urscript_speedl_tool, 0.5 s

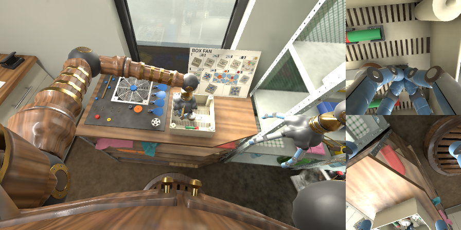R 448 608 223, -14 99 10, -98 -12 -16, 195, tips 0 -110 179, 109 0 179, 0 109 179, -109 0 179. L 56 774 452, -6 100 1, -82 -4 -56, 5, tips 0 13 179, 11 0 178, -1 -12 178, -12 1 179. Base. Head 6 60. Camera 820, 0 87 50, 100 0 0

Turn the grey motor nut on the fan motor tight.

speedl(in_tool([0.000, 0.000, 0.000, 0.00, 0.00, 0.00]), a=5) # right
rq_move(0) # right
set_thumb([0.000, 0.000, 0.000]) # right
set_index([0.000, 0.000, 0.000]) # right
set_middle([0.000, 0.000, 0.000]) # right
set_ring([0.000, 0.000, 0.000]) # right
speedl(in_tool([0.002, -0.001, 0.000, -0.01, 0.00, 0.50]), a=5) # left
rq_move(251) # left
set_thumb([0.000, 0.000, 0.000]) # left
set_index([0.000, 0.000, 0.002]) # left
set_middle([0.002, 0.000, 0.002]) # left
set_ring([0.000, 0.000, 0.000]) # left
set_base([0.000, 0.000, 0.000])
set_head([0.00, 0.00])
